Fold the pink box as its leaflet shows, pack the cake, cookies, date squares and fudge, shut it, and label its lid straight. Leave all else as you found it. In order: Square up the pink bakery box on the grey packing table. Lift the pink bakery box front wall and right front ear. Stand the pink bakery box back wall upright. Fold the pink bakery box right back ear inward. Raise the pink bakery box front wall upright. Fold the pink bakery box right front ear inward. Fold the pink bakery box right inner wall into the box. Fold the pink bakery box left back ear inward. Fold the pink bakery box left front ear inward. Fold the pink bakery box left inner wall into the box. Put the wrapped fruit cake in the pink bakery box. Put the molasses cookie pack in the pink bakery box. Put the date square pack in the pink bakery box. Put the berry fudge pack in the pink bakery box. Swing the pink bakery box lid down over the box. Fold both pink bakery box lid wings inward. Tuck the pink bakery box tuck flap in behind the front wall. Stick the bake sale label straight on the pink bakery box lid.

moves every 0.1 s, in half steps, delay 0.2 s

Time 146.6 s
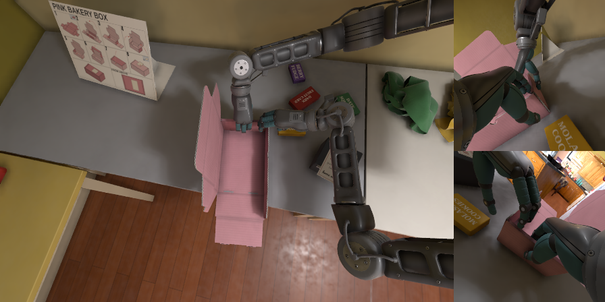C571 R503679337500600499503499400005t515541623i521562626m504561626r487559622e585620377 L525671331457590508589544487061t515490624i521413625m504416625r488416622e572644231

Li500512501
Li499517501
L499524494i499520501
L500514497i499522501
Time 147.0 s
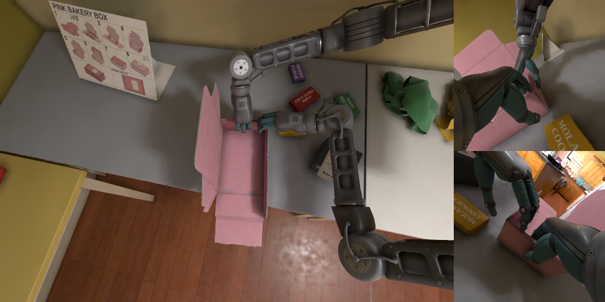C571 R502679337499600499503499400005t515541623i521562626m504561626r487559622e584620377 L525673330455589509588546488064t515490624i522405625m504416625r488416622e573644230

L500504500i499524500e490494510
L502500501i499525499
L504502501i499524499
Li500520498
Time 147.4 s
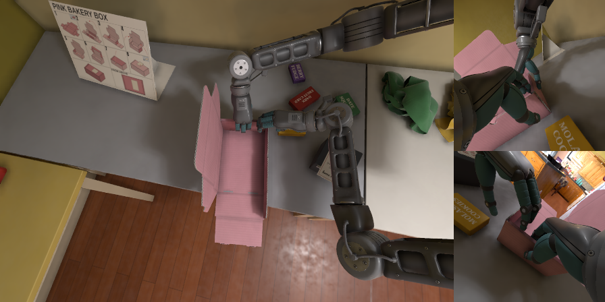C571 R502679337500600499503499400005t515541623i521562626m504561626r487559622e584620377 L524671330457590507589543487060t515490624i521415626m504416625r488416622e571643231

Li501509499
L499498502i501500500
Li501495501
Li500492501
